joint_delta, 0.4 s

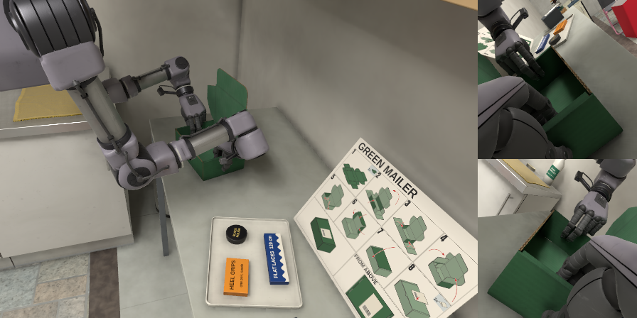R joints 10 -4 91 48 -95 -81, 446 -91 46, 3 24 -97, 3 97 24, 17, tips 15 31 124, 22 63 126, 5 63 125, -11 40 65, -27 38 60. L joints 11 -1 92 45 -98 -84, 447 129 44, 5 -15 -99, 3 99 -14, 11, tips 15 -35 125, 22 -61 123, 5 -61 123, -12 -44 55, -28 -40 51. Torso joints 596. Base. Camera -20 -855 722, 46 66 -59, 85 -53 7

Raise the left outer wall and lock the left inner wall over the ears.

R496497489492495499499t500501500i500500500m500500500r500501506l500500500 L518502439508495514490t505459478i499512495m500511495r500501501l500500500 T498
